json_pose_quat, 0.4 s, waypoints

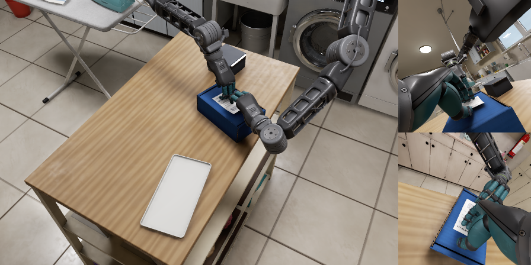R 379 -89 937, -14 -14 -98, 48 85 -19, 30, tips 15 25 124, 21 71 125, 4 69 125, -13 71 122. L 439 2 952, -54 -53 -65, 32 59 -74, 28, tips 15 -23 123, 21 -66 125, 5 -65 125, -12 -66 122. Base. Camera 1308 248 1837, -59 -28 -76, -41 91 -1
{"right": {"position": [0.379, -0.089, 0.937], "rotation": [0.048, -0.255, -0.962, 0.088], "gripper": 0.030, "thumb": [0.015, 0.025, 0.124], "index": [0.021, 0.071, 0.125], "middle": [0.004, 0.069, 0.125], "ring": [-0.013, 0.071, 0.122]}, "left": {"position": [0.439, 0.002, 0.952], "rotation": [0.196, -0.269, -0.869, 0.367], "gripper": 0.028, "thumb": [0.015, -0.023, 0.123], "index": [0.021, -0.066, 0.125], "middle": [0.005, -0.065, 0.125], "ring": [-0.012, -0.066, 0.122]}, "base": [0.000, 0.000, 0.000]}

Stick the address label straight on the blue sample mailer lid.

{"right": {"position": [0.376, -0.091, 0.929], "rotation": [0.054, -0.256, -0.960, 0.096], "gripper": 0.040, "thumb": [0.015, 0.024, 0.124], "index": [0.021, 0.078, 0.127], "middle": [0.003, 0.079, 0.128], "ring": [-0.013, 0.071, 0.121]}, "left": {"position": [0.442, 0.011, 0.952], "rotation": [0.197, -0.269, -0.869, 0.366], "gripper": 0.023, "thumb": [0.015, -0.028, 0.124], "middle": [0.004, -0.065, 0.125], "ring": [-0.013, -0.066, 0.121]}}
